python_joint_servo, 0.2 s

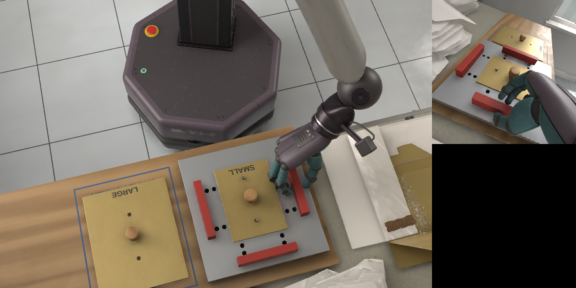R joints -34 56 10 77 118 -60 -27, 604 279 53, 33 13 -93, 37 -93 0, 24, tips 16 30 124, 23 69 125, 4 69 125, -10 40 66, -22 39 60. Torso joints 612. Camera 977 164 1094, -39 -5 -92, -13 99 0
arm.servo_j([-0.588, 0.969, 0.177, 1.347, 2.067, -1.053, -0.463])
arm.gripper.move(0.024)
arm.move_thumb(0.016, 0.030, 0.124)
arm.move_index(0.023, 0.069, 0.125)
arm.move_middle(0.004, 0.069, 0.125)
arm.move_ring(-0.010, 0.040, 0.066)
arm.move_little(-0.022, 0.039, 0.060)
torso.move(0.612)

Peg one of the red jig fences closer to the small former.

arm.gripper.move(0.000)
arm.move_thumb(0.018, 0.044, 0.120)
arm.move_index(0.023, 0.062, 0.123)
arm.move_middle(0.004, 0.062, 0.122)
arm.move_little(-0.021, 0.039, 0.059)
